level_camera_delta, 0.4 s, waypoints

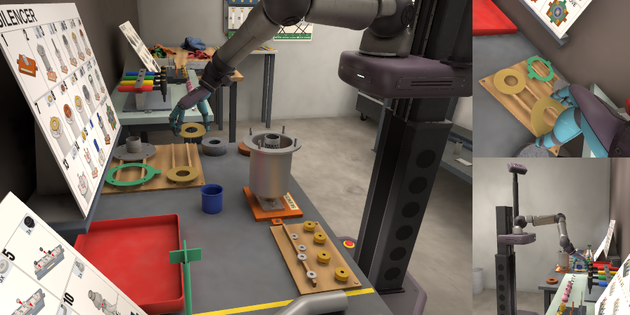R -134 371 995, -1 100 0, -92 0 -39, 86, tips 15 -3 125, 22 98 127, 4 98 126, -13 95 121, -28 96 107. Base. Camera 469, 1 42 91, 100 -2 0

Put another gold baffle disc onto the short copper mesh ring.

R605413378500515499485t500513501i498497500m501495499r500500500l500501499 B500500500
